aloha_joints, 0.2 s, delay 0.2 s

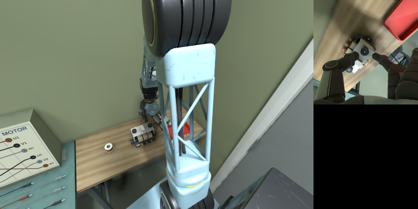R joints 11 11 -9 130 3 38 133, 496 -153 997, 1 0 -100, -91 -41 -1, 38, tips 0 -32 176, 30 125 156, 0 29 178, -30 125 156. Torso joints 488. Camera 8 154 1647, 61 -44 -66, -59 -81 0
[0.190, 0.199, -0.164, 2.276, 0.058, 0.661, 2.327, 0.25, 0.000, -0.032, 0.176, 0.030, 0.125, 0.156, 0.000, 0.029, 0.178, -0.030, 0.125, 0.156, 0.488]

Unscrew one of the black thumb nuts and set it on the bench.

[0.170, 0.207, -0.179, 2.276, 0.051, 0.656, 2.407, 0.25, 0.000, -0.032, 0.176, 0.030, 0.125, 0.156, 0.000, 0.029, 0.179, -0.030, 0.125, 0.156, 0.488]
